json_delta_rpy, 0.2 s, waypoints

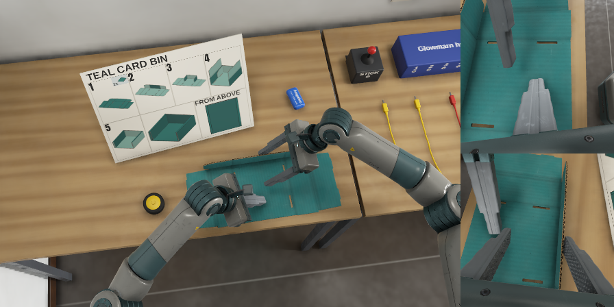R 707 61 863, -2 57 -82, 100 -1 -3, 81. L 628 93 819, 11 -58 -81, -98 -17 0, 0. Base. Camera 308 228 2096, 35 -6 -94, -16 -99 0

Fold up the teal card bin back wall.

{"right": {"position": {"x": -24.5, "y": -7.5, "z": -12.0}, "rotation": {"roll": -0.1, "pitch": 1.0, "yaw": -0.2}}, "left": {"position": {"x": -0.7, "y": 0.0, "z": -13.1}, "rotation": {"roll": 0.9, "pitch": 0.5, "yaw": 0.3}}, "base": {"forward": 0.6, "left": 0.1, "turn_left": 0.0}}
